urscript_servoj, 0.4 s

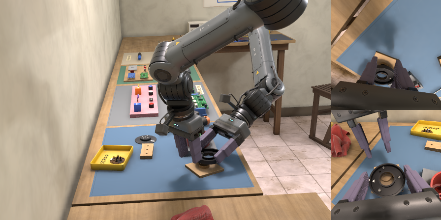R joints 15 -5 -106 45 47 -23 -128, 332 148 49, 76 42 -50, 48 -88 0, 81. L joints 40 30 -75 67 -64 -21 -28, 391 193 66, -16 -13 -98, 62 -79 0, 40. Torso joints 668. Base. Camera 506 1176 544, -5 -94 -33, -100 7 -4
servoj([0.2608, -0.0931, -1.8529, 0.7836, 0.8232, -0.3968, -2.2388]) # right
rq_move(35) # right
servoj([0.7004, 0.5287, -1.3154, 1.1632, -1.1207, -0.3619, -0.4841]) # left
rq_move(146) # left
set_torso([0.668])
set_base([0.000, 0.000, 0.0000])

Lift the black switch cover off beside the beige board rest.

servoj([0.2541, -0.1028, -1.8538, 0.7562, 0.8221, -0.3837, -2.2280]) # right
rq_move(54) # right
set_base([0.000, 0.000, 0.0001])
